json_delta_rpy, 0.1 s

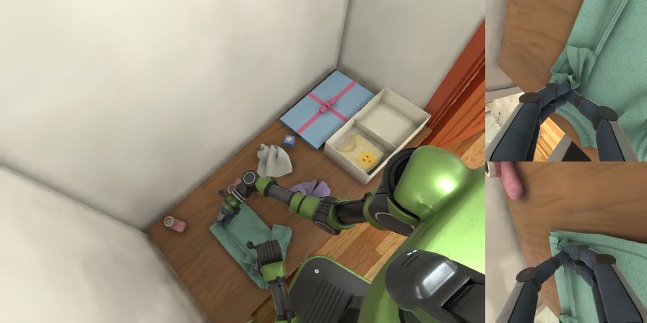R 585 -33 31, 17 62 -76, -19 -74 -65, 0, tips 0 -4 145, 12 7 147, -12 2 146. L 352 39 34, 11 50 -86, 12 -86 -49, 0, tips 0 6 145, 12 -3 146, -12 -5 148. Base. Camera 185 80 1257, 35 -29 -89, -83 -54 -15

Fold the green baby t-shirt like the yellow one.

{"right": {"position": {"x": 0.0, "y": 0.0, "z": 1.0}, "thumb": {"thumb_x": 0.0, "thumb_y": -12.0, "thumb_z": 7.0}, "index": {"index_x": 0.0, "index_y": 10.0, "index_z": 4.0}, "middle": {"middle_x": 0.0, "middle_y": 10.0, "middle_z": 5.0}}, "left": {"position": {"x": 0.0, "y": 0.0, "z": 1.0}, "thumb": {"thumb_x": 0.0, "thumb_y": 12.0, "thumb_z": 6.0}, "index": {"index_x": 0.0, "index_y": -11.0, "index_z": 4.0}, "middle": {"middle_x": 0.0, "middle_y": -11.0, "middle_z": 5.0}}}
